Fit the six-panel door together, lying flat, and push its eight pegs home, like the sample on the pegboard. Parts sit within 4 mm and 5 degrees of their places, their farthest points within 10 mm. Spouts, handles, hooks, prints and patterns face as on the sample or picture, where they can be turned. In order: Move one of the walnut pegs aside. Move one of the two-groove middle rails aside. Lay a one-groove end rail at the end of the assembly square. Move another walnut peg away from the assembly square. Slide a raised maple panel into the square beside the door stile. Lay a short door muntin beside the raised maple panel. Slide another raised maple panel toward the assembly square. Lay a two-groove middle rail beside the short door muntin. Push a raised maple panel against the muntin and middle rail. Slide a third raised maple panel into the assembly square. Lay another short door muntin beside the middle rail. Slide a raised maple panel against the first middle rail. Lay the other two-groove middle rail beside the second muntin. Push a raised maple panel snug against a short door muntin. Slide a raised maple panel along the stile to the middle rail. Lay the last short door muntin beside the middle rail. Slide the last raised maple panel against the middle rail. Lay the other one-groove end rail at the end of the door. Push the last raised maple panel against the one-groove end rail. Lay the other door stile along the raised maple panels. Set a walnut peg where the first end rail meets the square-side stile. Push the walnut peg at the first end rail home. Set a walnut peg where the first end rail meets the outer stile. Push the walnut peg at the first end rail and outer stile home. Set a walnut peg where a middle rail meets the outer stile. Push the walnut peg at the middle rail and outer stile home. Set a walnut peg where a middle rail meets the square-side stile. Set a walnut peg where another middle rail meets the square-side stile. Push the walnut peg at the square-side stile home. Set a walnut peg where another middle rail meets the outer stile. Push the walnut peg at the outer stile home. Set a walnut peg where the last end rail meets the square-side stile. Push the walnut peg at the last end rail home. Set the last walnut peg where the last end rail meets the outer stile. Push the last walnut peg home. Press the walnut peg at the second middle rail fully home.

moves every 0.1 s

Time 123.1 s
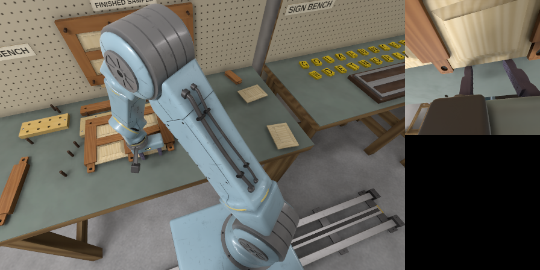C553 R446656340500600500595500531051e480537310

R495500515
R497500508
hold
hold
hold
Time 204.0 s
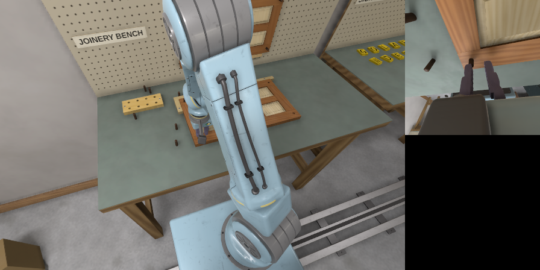C553 R496648359499600500595501531020e499529316

R500517500
hold
hold
R500509500
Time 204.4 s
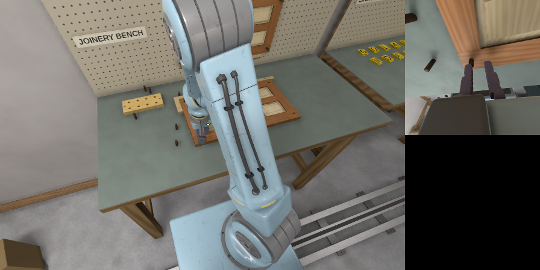C553 R496648359499600501595501531020e500529315

R499500500499500500500
R497492499
R493486498
R481490496
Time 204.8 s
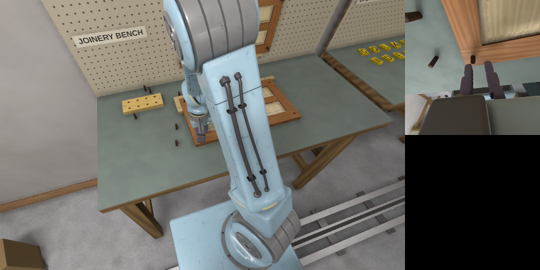C553 R495644358499600500595501531020e501527311

R468497493
R459501490500500499500
R457501489
R465503490
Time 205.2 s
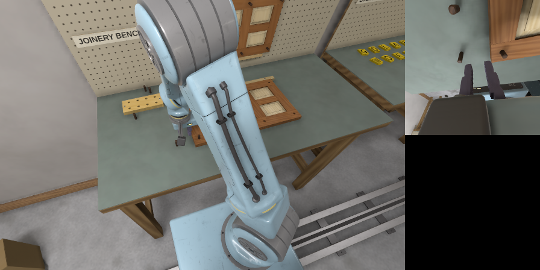C553 R478643354500600500595500531020e493528306

R478505494
R490504498500501500500
hold
R500500500
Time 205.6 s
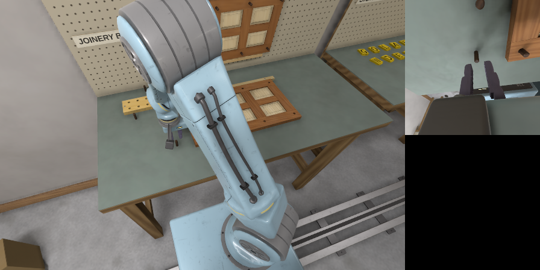C553 R472645353500600500595500530020e489529306

hold
R500502500
R500508500500499500500
R500514499
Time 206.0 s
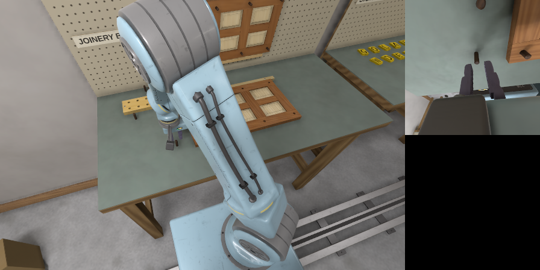C553 R472647353500600500595500531020e489530306

R501516500
R502515501
R501509500
R501503500
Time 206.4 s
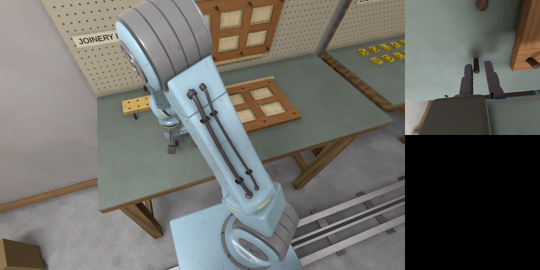C553 R473652353500600500595500531020e487533310

hold
hold
R500500500501500500480
hold
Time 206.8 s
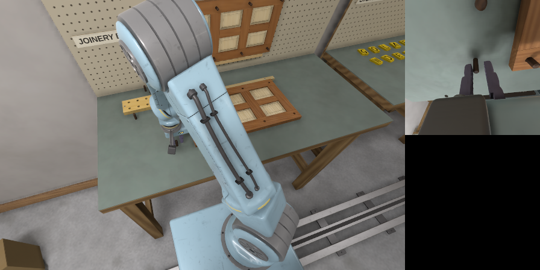C553 R473652353500600501595500531017e487533310

hold
hold
hold
hold
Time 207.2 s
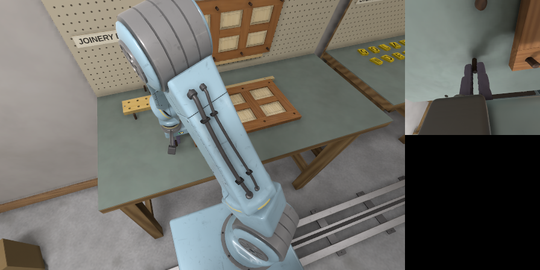C553 R473652353500600501595500531008e487533310

hold
hold
R500491500
R500481500
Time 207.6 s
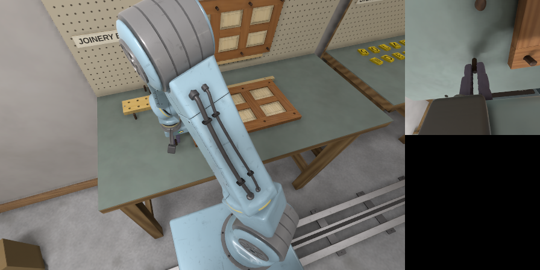C553 R473649353500600501595500531008e487532309

R504474501
R511473503e516487486
R527481508e519489495
R542492513e522493506
